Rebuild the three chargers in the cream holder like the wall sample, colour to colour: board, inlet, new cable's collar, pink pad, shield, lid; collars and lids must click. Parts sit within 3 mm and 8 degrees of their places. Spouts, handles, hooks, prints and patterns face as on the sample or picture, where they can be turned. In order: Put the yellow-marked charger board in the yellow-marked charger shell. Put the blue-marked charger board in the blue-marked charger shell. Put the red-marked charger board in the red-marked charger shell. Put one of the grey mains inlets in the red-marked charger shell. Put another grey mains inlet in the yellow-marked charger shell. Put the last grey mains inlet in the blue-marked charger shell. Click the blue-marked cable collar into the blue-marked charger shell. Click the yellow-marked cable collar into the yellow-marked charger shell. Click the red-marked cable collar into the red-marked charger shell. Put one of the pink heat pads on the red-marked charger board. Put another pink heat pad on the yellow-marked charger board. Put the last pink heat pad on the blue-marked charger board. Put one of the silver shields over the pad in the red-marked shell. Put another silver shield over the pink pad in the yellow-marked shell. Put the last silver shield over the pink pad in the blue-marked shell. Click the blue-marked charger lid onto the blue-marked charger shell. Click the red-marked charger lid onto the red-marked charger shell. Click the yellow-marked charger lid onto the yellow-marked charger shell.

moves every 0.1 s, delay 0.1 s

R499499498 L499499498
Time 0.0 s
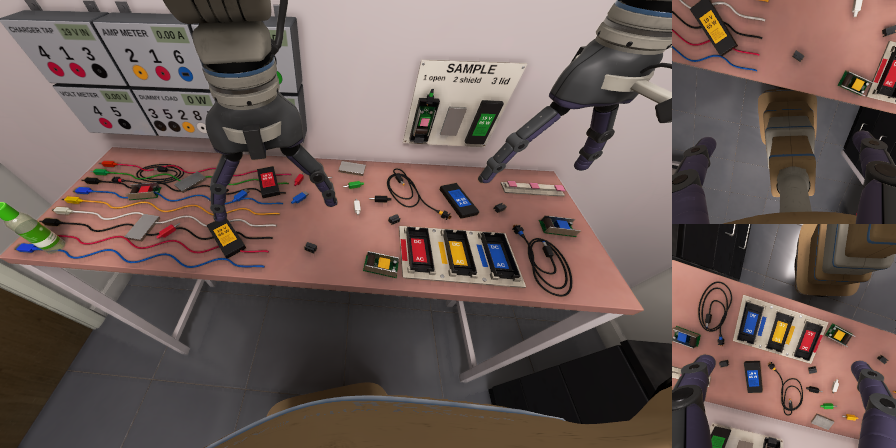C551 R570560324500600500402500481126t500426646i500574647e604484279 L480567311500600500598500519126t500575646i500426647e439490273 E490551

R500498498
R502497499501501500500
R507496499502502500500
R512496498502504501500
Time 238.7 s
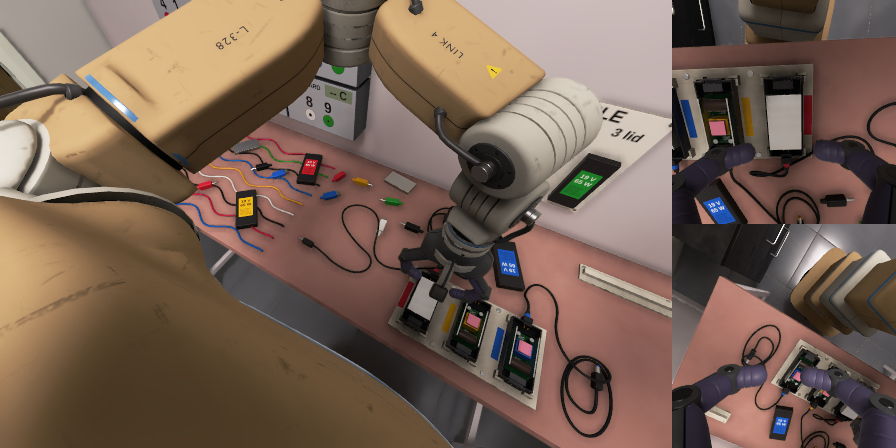C554 R590581245500600500400500503027t500478630i500521630e613495197 L543611297502600499414502551049t500533631i500468631e502519327 E542554

B494511492
B487523483
B481534476
B477542470
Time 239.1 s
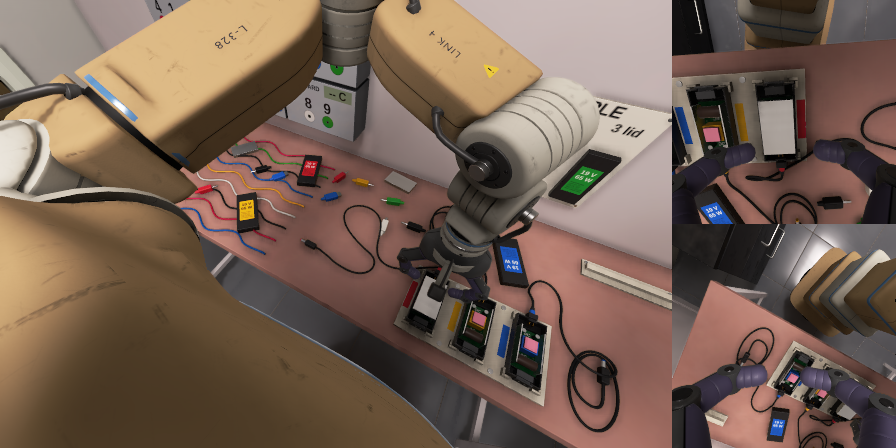C554 R589582245499600500400499503027t500478630i500521630e613495198 L542611297501600499414502551049t500533631i500468631e501518327 E542554

B476545468
B476543468
B478539471
B482532477
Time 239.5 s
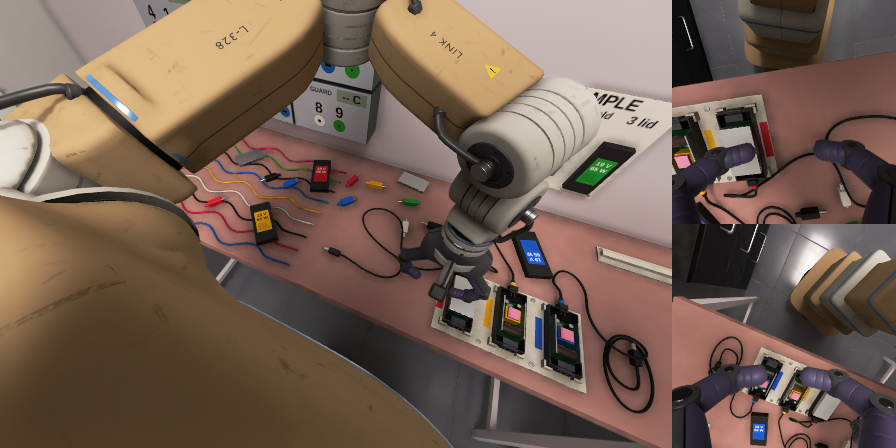C554 R591581245500600500400500503027t500478630i500521630e616495198 L543611297502600499414503551049t500533631i500468631e504519326 E542554

B489521485
B495509494
hold
hold
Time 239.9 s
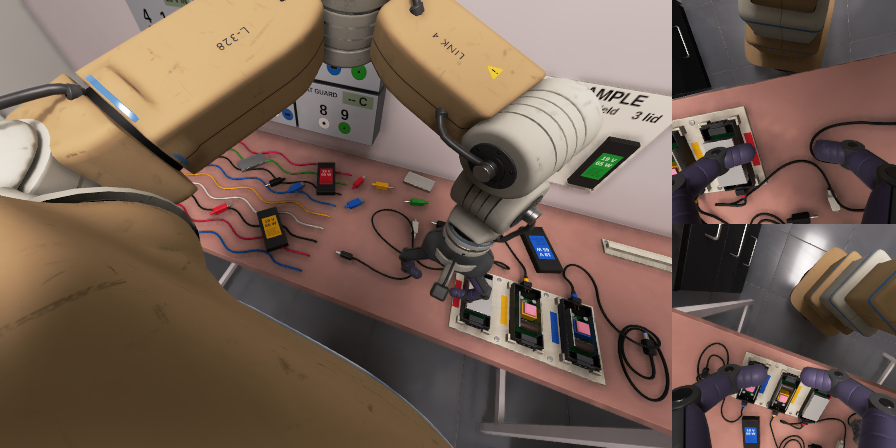C554 R591581245500600500400500503027t500478630i500521630e614496197 L544611297502600498414503551049t500533631i500468631e504519326 E542554

hold
hold
hold
hold
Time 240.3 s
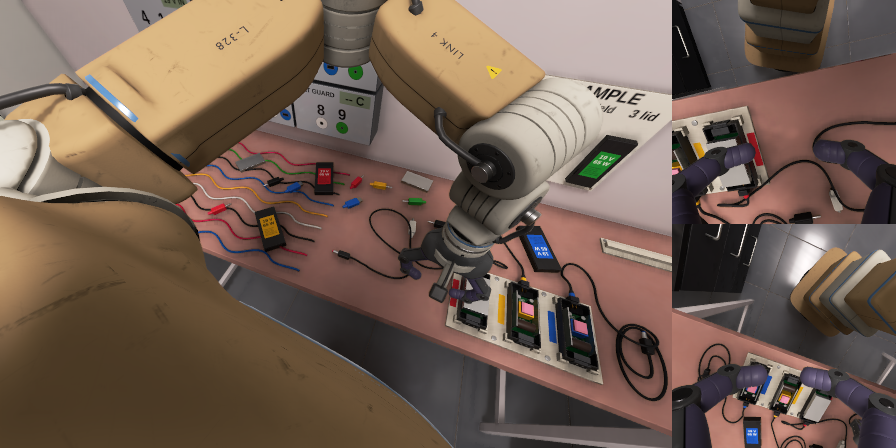C554 R590581245500600500400500503027t500478630i500521630e613495197 L543611297502600499414502551049t500533631i500468631e502519327 E542554

hold
hold
hold
L494499504
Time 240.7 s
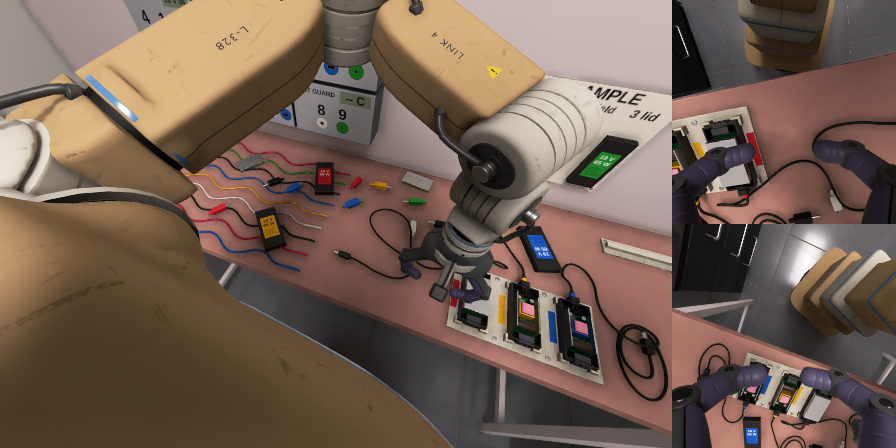C554 R590581245500600500400500503027t500478630i500521630e613495197 L543611297502600499414502551049t500533631i500468631e502519326 E542554

L488499510
L479500519500501500500
L471500527500502500500
L465500533500502500500
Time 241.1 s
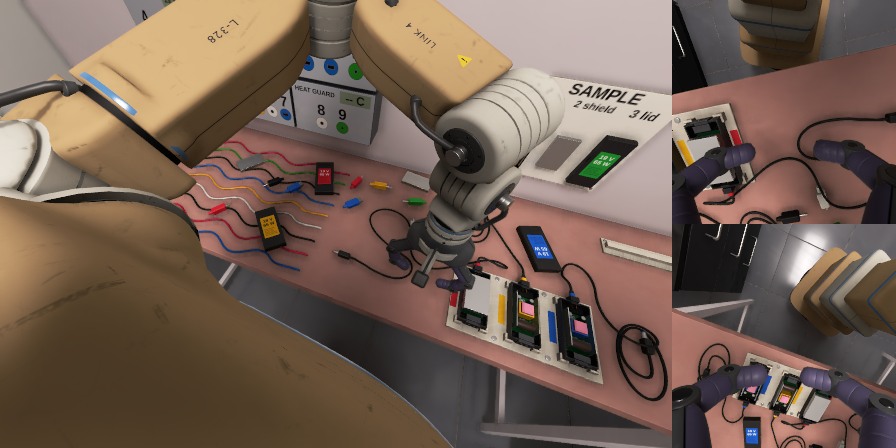C554 R590581245500600500400500503027t500478630i500521630e613495197 L537612303502600499415502552049t500533631i500468631e498518331 E542554

L462501536500503500500
L460501537500504501500e459498524
L461500537500504501500e458498520
L461501536500504500500e456499517
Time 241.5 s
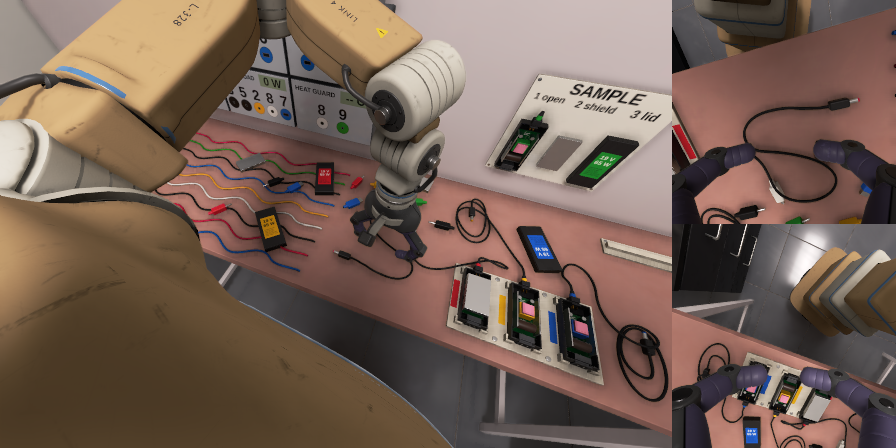C554 R590581244500600500400500503027t500478630i500521630e613496197 L521612318502600498417502556049t500533631i500468631e481518342 E542554

L461501536501505500500
L461501537501505501500
L462500537501506501500
L462500536501507501500
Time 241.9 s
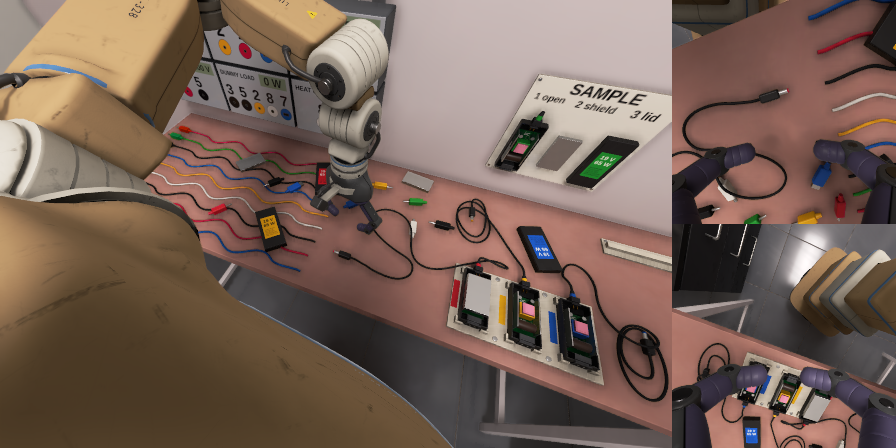C554 R590581244500600500400500503027t500478630i500521630e613495197 L504613335502600498422502562049t500533631i500468631e460518349 E542554

L462501536501507501500
L461501537501507501500
L462501536501508500500e465503496
L461500537501508500500
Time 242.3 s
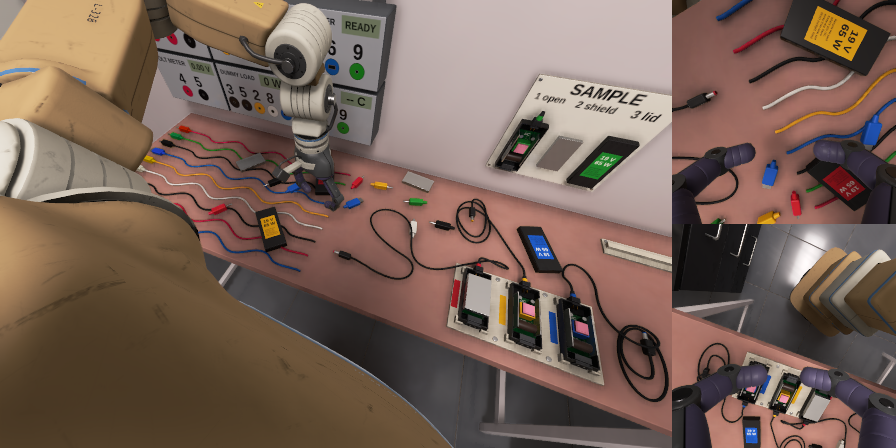C554 R590581245500600500400500503027t500478630i500521630e613495197 L488614350501600499429502570049t500533631i500468631e441521350 E542554

L461500537501507501500
L461500536501507501500
L463500536501506501500
L463500536501505501500
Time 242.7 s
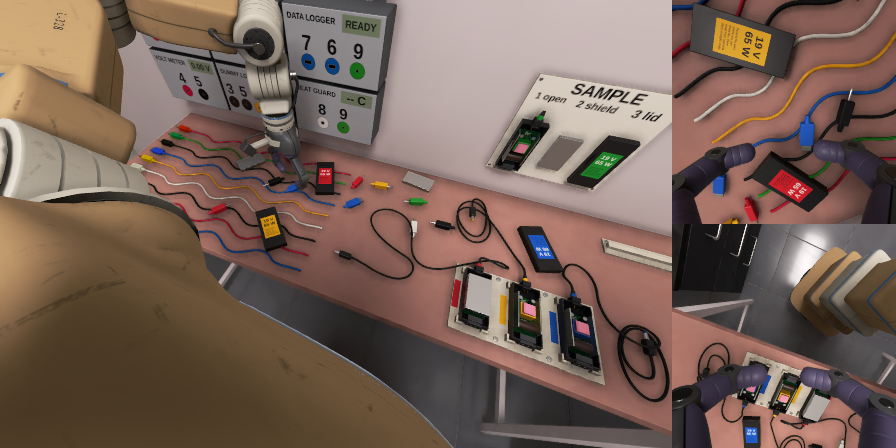C554 R591581245500600500400500503027t500478630i500521630e613495197 L471615367501600498437502577049t500533631i500468631e427523347 E542554

L463500537502505501500
L462500537502504501500
L462500537501504501500
L462503537501503501500e506508504
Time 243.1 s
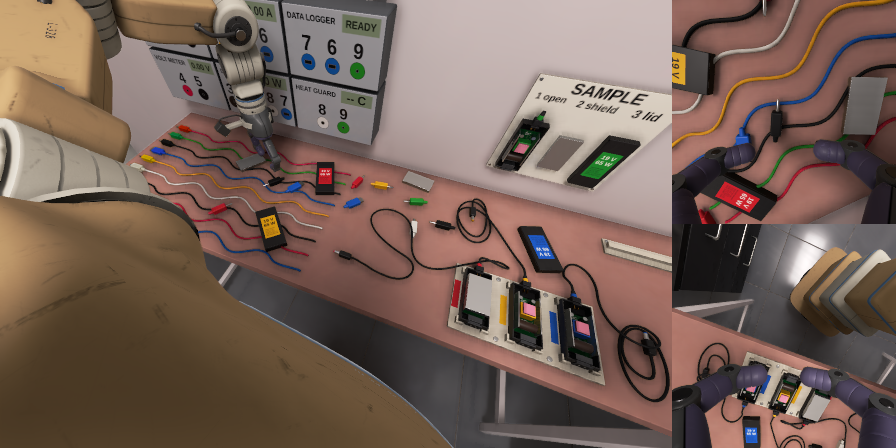C554 R591581245500600500400500503027t500478630i500521630e614495197 L455616383501600499442501581049t500533631i500468631e421526345 E542554

L464506536501503501500e513511507
L469514530e518514509
L477520524e522520510
L488519514502501500500e515519507
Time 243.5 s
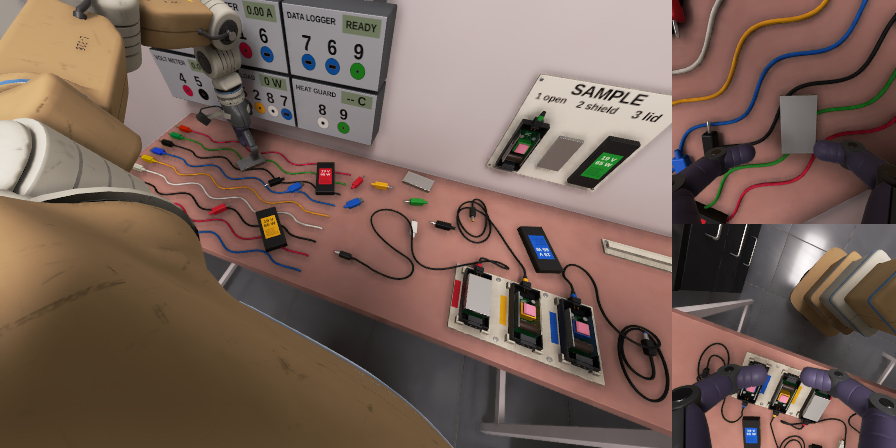C554 R591581244500600500400500503027t500478630i500521630e614495196 L439621397500600498444502583049t500533631i500468631e426530348 E542554

L496514504
L499507499
hold
hold
